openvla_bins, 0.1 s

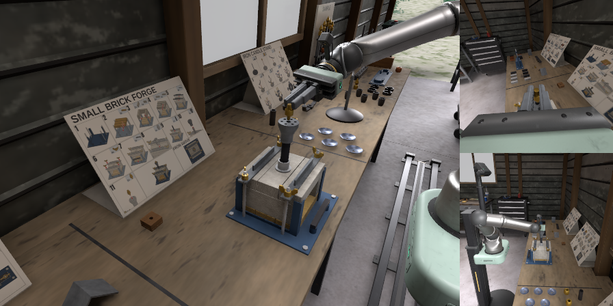R 146 -119 670, -72 59 -38, -66 -40 64, 11. Base. Camera 556, 0 -86 -52

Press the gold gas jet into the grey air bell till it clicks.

128 130 129 128 128 128 0 128 128 128
